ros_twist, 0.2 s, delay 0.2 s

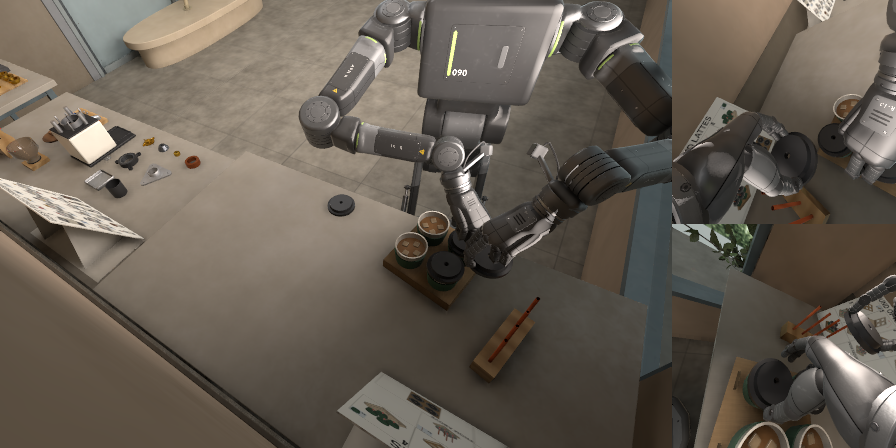R 391 49 123, 0 0 -100, 70 71 0, 81, tips 15 -1 125, 24 95 125, 7 95 126, -10 41 64, -21 39 58. L 521 76 241, 0 -1 -100, -49 87 0, 67, tips 15 -6 125, 24 -86 126, 6 -90 126, -10 -43 56, -22 -41 51. Base. Camera 967 -59 847, -58 -24 -78, -28 96 -9

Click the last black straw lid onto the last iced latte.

right_twist: {linear: {x: -0.064, y: -0.185, z: 0.019}, angular: {x: -0.01, y: 0.00, z: 0.29}}
right_gripper: {position: 0.084}
right_thumb: {thumb_x: 0.000, thumb_y: 0.000, thumb_z: 0.000}
right_index: {index_x: 0.000, index_y: 0.000, index_z: 0.000}
right_middle: {middle_x: 0.000, middle_y: 0.000, middle_z: 0.000}
right_ring: {ring_x: 0.000, ring_y: 0.000, ring_z: 0.000}
right_little: {little_x: 0.000, little_y: 0.000, little_z: 0.000}
left_twist: {linear: {x: -0.097, y: -0.062, z: 0.000}, angular: {x: 0.00, y: 0.00, z: 0.00}}
left_gripper: {position: 0.052}
left_thumb: {thumb_x: 0.000, thumb_y: 0.000, thumb_z: 0.000}
left_index: {index_x: 0.000, index_y: 0.000, index_z: 0.000}
left_middle: {middle_x: 0.000, middle_y: 0.000, middle_z: 0.000}
left_ring: {ring_x: 0.000, ring_y: 0.000, ring_z: 0.000}
left_little: {little_x: 0.000, little_y: 0.000, little_z: 0.000}
cmd_vel: {linear: {x: 0.000, y: 0.000}, angular: {z: 0.00}}
